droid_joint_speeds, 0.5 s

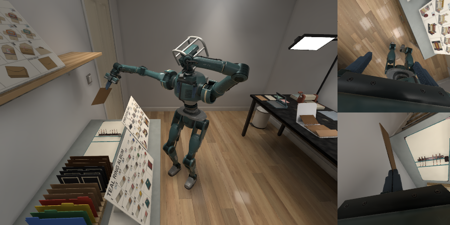R joints 127 83 -109 93 -102 76 -22, 495 -549 1166, 54 -20 -81, -37 81 -45, 0. L joints 152 42 -111 112 139 -97 64, 313 163 1270, 0 0 -100, 0 -100 0, 110. Torso joints 441. Base. Camera 1075 688 1649, -65 -57 -50, -67 74 2

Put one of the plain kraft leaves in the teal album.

[-0.31, 0.21, -0.08, -0.05, 0.64, -0.71, 0.52, 1.00, 0.00, 0.00, 0.00, 0.00, 0.00, 0.00, 0.00, 0.00, 0.000, 0.000, 0.000, 0.000]
